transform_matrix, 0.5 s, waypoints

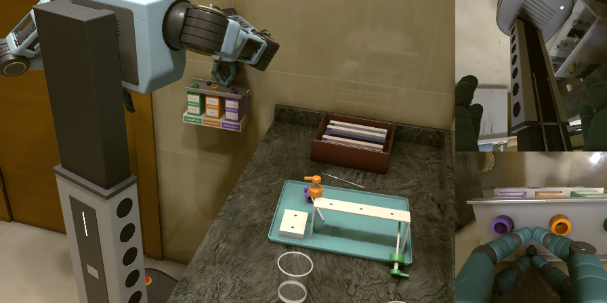R 515 32 960, 7 2 -100, -31 95 0, 0, tips 18 -6 132, 19 8 132, -19 6 132, -19 -8 131. L 156 229 924, -41 -39 -82, 54 -83 13, 112, tips 19 66 131, 19 -66 131, -19 -66 131, -19 66 131. Base. Camera -816 -959 1644, 69 51 -51, 60 -80 1
right matrix: -0.949 -0.306 0.071 0.515 -0.305 0.952 0.024 0.032 -0.075 0.001 -0.997 0.960; gripper: 0.000; thumb: 0.018 -0.006 0.132; index: 0.019 0.008 0.132; middle: -0.019 0.006 0.132; ring: -0.019 -0.008 0.131
left matrix: 0.735 0.540 -0.409 0.156 0.394 -0.832 -0.390 0.229 -0.551 0.126 -0.825 0.924; gripper: 0.112; thumb: 0.019 0.066 0.131; index: 0.019 -0.066 0.131; middle: -0.019 -0.066 0.131; ring: -0.019 0.066 0.131
base: 0.000 0.000 0.000

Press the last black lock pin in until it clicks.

right matrix: -0.949 -0.306 0.071 0.514 -0.305 0.952 0.024 0.032 -0.075 0.001 -0.997 0.952; thumb: 0.018 -0.002 0.130; index: 0.019 0.002 0.129; middle: -0.019 0.000 0.129; ring: -0.019 -0.002 0.129
left matrix: 0.735 0.540 -0.409 0.156 0.395 -0.832 -0.389 0.229 -0.551 0.125 -0.825 0.924
